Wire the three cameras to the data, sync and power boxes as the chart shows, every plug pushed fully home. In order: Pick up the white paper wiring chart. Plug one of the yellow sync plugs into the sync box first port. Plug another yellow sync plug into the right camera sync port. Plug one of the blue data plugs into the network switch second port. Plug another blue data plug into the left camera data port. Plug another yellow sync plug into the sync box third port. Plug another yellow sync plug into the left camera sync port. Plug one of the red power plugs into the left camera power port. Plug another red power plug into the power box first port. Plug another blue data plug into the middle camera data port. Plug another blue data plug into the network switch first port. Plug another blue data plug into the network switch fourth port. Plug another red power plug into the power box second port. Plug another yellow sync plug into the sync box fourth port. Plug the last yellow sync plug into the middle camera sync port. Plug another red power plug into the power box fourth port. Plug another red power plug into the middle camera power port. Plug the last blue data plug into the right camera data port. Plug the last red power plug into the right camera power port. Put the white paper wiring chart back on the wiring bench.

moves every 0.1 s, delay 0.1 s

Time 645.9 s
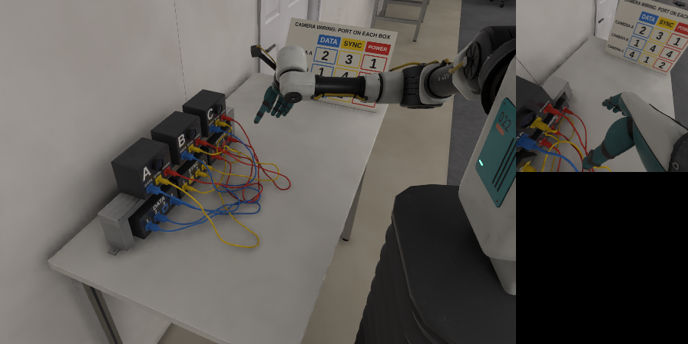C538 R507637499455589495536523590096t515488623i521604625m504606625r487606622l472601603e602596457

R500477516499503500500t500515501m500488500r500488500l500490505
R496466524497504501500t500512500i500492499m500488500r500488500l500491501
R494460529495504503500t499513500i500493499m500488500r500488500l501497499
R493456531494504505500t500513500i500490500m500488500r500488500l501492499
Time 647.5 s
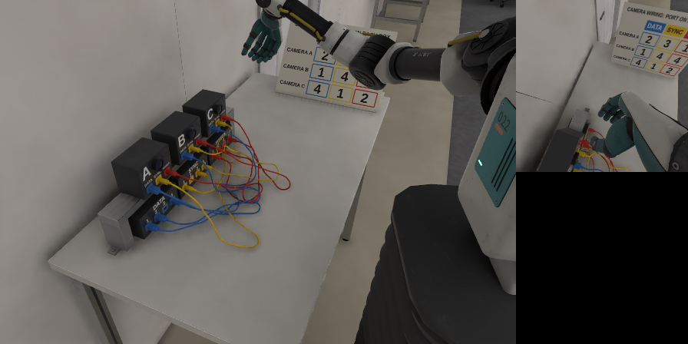C538 R496601525441579481538547579040t515519624i521574625m504574625r488575622l473577609e574582460

B499497499
B497494499
B495490499
B493487498
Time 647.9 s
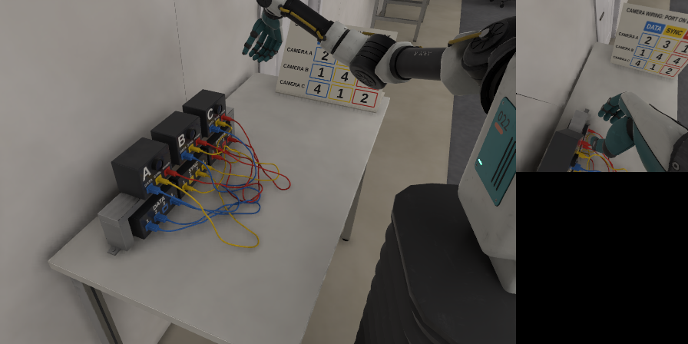C538 R498601528441579482539547579040t515519624i521574625m504574625r488575622l473577609e575582462

B492483497
B490481496
B489478496
B487475496
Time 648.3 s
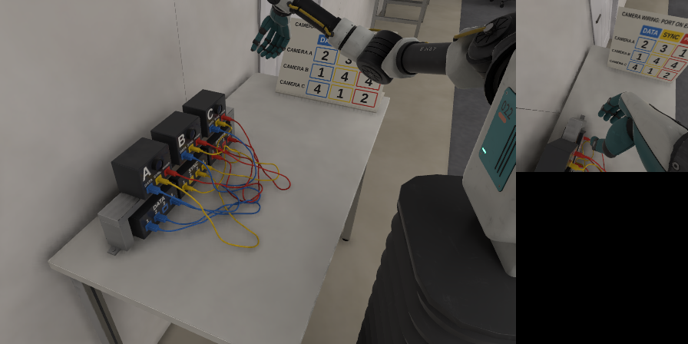C538 R505601536441579482539547579040t515519624i521574625m504574625r488575622l473577609e582582470

B486472495
B485470494
B484468494
B483466494
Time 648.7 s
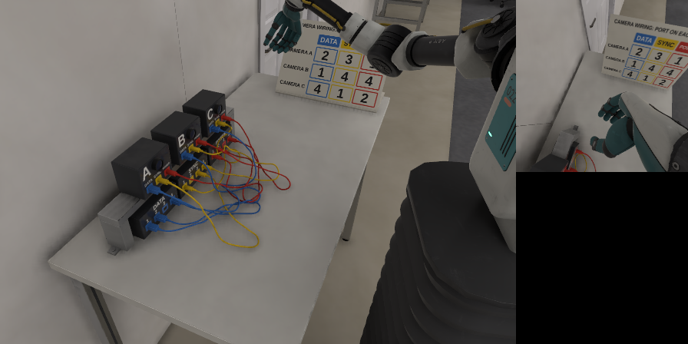C538 R515601549441579483541547578040t515519624i521574625m504574625r488575622l473577609e591582481

B482464494
B481462493
B480461493
B480460493
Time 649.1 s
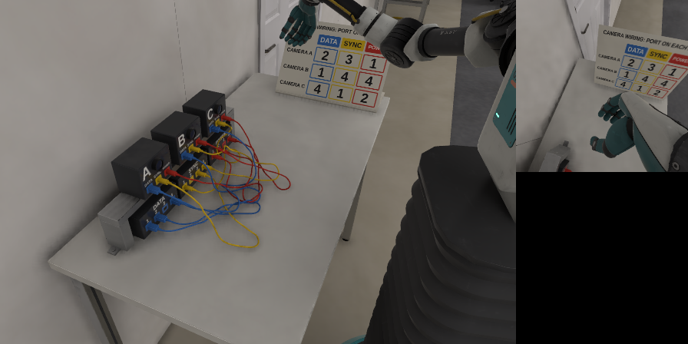C538 R529601565440579484542547577040t515519624i521574625m504574625r488575622l473577609e604582496

B480459493
B479459492
B479459492
B479459493
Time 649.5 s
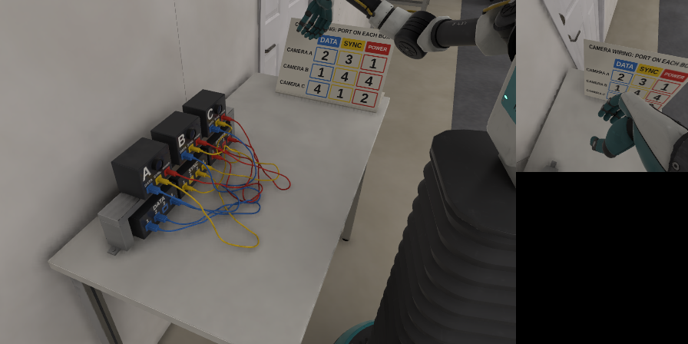C538 R544601582440579485544547576040t515519624i521574625m504574625r488575622l473577609e618582511

B479459493
B480460493
B481461493
B481463493
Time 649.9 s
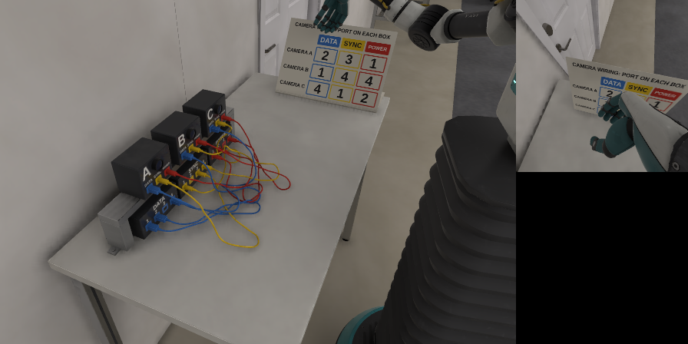C538 R560601599440579487545547576040t515519624i521574625m504574625r488575622l473577609e632582527

B482464493
B483465494
R506499497 B484467494
B484470495
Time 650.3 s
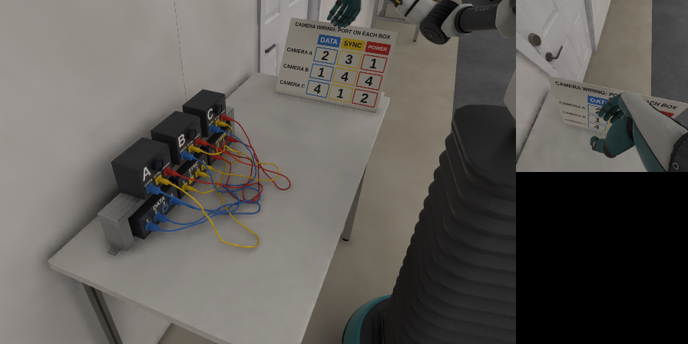C538 R575601614440579488547547575040t515519624i521574625m504574625r488575622l473577609e644582539

B486473495
B487475496
B489478496
B490481496
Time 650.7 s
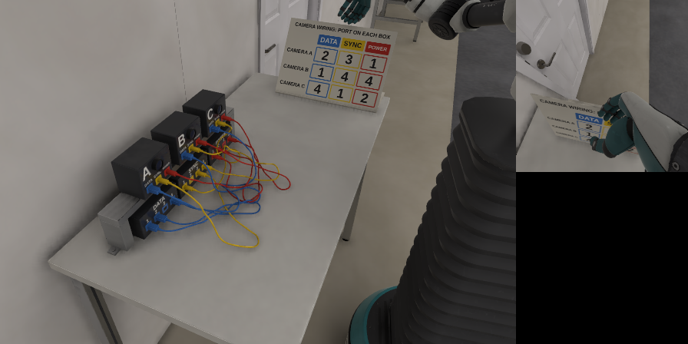C538 R585601624439579489548547574040t515519624i521574625m504574625r488575622l473577609e653582549

B492484497
B494487498
B496490498
B497493499
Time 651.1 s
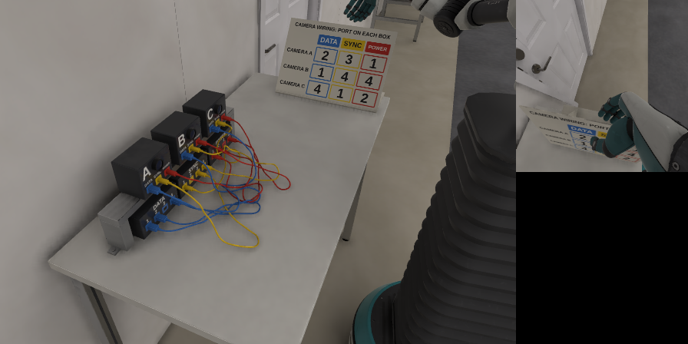C538 R590601628439579489548547574040t515519624i521574625m504574625r488575622l473577609e658582554

hold
hold
hold
R506491507501500503500
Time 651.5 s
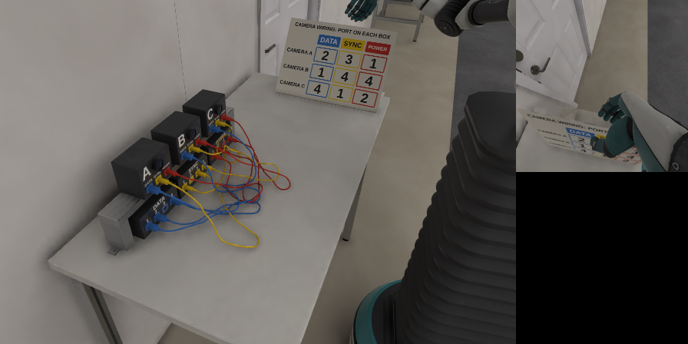C538 R590600629439579489548547574040t515519624i521574625m504574625r488575622l473577609e659582554

R507484520502499507500
R506475530503499511500
R505475531504499512500
R501489519505499511500
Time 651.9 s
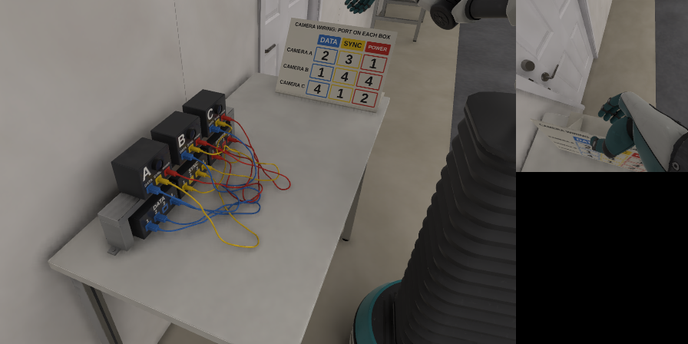C538 R590592640431571490541550576040t515519624i521574625m504574625r487575622l473577609e652573555

R498509504504499508500
R498523492503500505500
R500523487
R502516487
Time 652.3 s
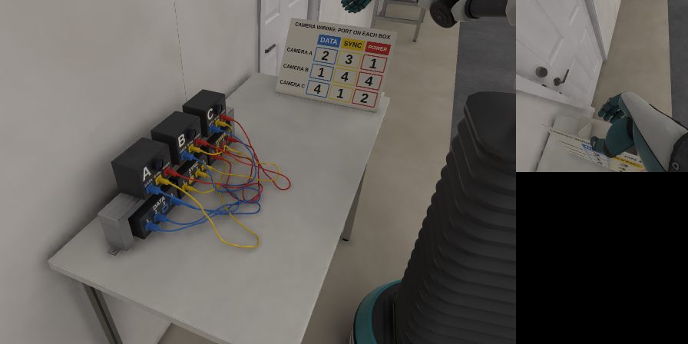C538 R587598641426567491536550579040t515519624i521574625m504574625r487575622l473577609e656577555

hold
hold
hold
R506508489t500503500i500499500m500499500r500499500l500498500
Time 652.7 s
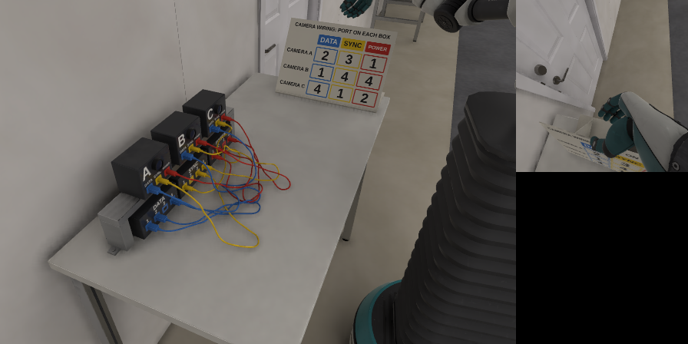C538 R586599640426567492536550579040t515519624i521574625m504574625r487575622l473577609e658579555

R505516482t500508499i500497500m500497499
R504523479t500503500i500499500m500499500r500499500
R502523481t500498500
R500525483
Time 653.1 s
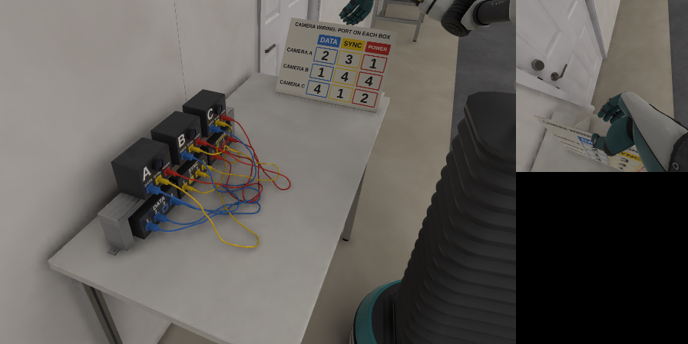C538 R586607634426567492536550579035t515523624i521573625m504572625r488574622l473575609e666584555

R499523484
R500519487
R502514489
R504507493501501501500
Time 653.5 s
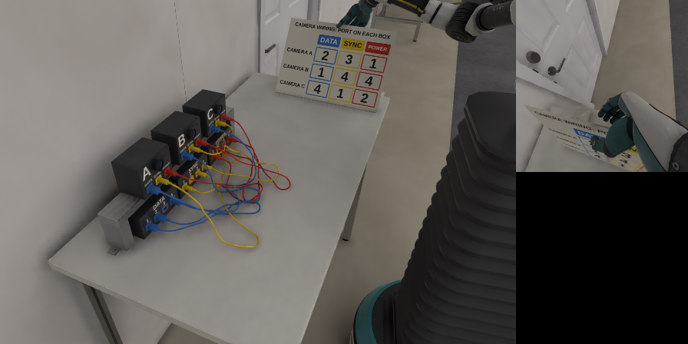C538 R583616629426567492536550579038t515521624i521573625m504573625r488574622l473575609e669588553

R506502496
hold
hold
hold
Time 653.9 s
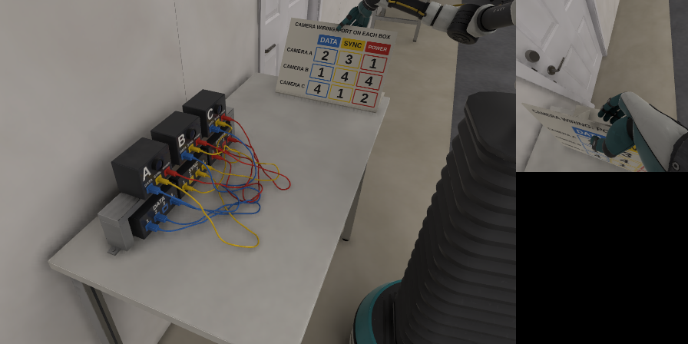C538 R583617629426566492536550579038t515521624i521573625m504573625r488574622l473575609e670588553

Rt500504500i500496500m500495500r500495500l500495500
hold
Rt500504500i500496500m500495500r500495500l500495500
Rt500503500i500496500m500495500r500495500l500495500
Rt500503500i500496500m500495500r500495500l500495500
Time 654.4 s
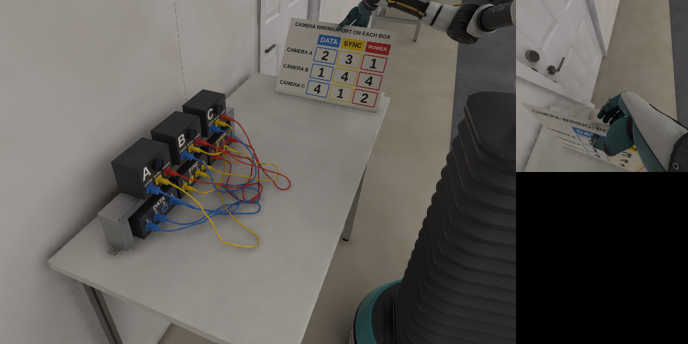C538 R583617629426566492536550579029t515525624i521569625m504567625r488568622l473570609e670588553

Rt500503500i500496500m500495500r500495500l500495500
Rt500504500i500496500m500495500r500495500l500495500
Rt500504500i500496500m500495500r500495500l500495500
Rt500504500i500496500m500494500r500495500l500495500
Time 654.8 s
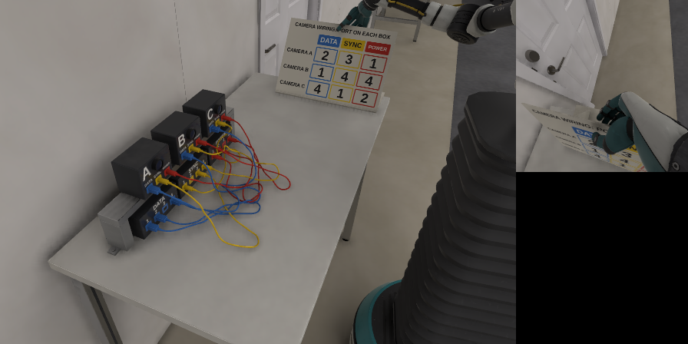C538 R583617629426566492536550579018t515529624i521563625m504560626r488561622l473562609e670588553

Rt500504500i500496500m500494499r500495500l500495500
Rt500504500i500496500m500494499r500495500l500495500
Rt500504500i500496500m500495500r500494500l500495500
Rt500504500i500495500m500496500r500494500l500495500
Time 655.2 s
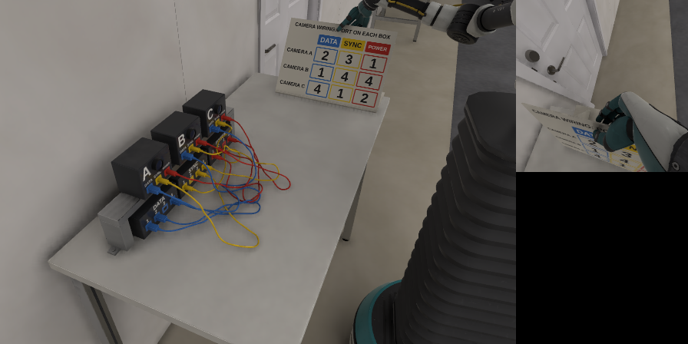C538 R583617629426566492536550579008t515533624i521559625m504553625r488556622l472557609e670588553

Rt500504500i500495500
Rt500499500i500495500
Rt500501500i500497500r500497500l500498500
Rt501516494i500493497m500496498l500497500
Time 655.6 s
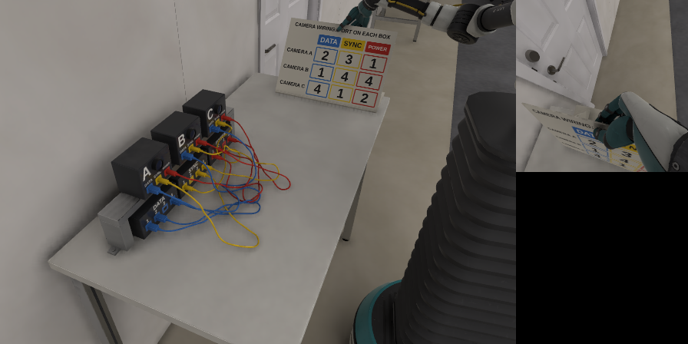C538 R583617629426566492536550579003t515534625i521553626m504551625r487551622l472553609e670588553

Rt503531486i499487493m500492496
Rt505540478i499483490m501489494r501493496
Rt505537479r502491496l501498499
Rt505537480m501488494
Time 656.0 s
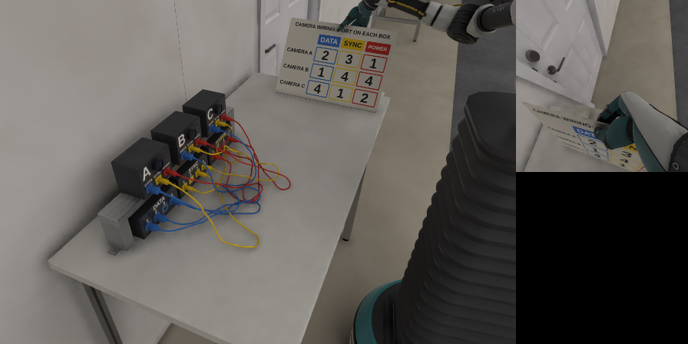C538 R583617629426566492536550579000t515538623i520550623m507550625r487550622l472550609e670588553

Rr502492496l501498499
hold
Rt506537479i500484492m503489494
hold
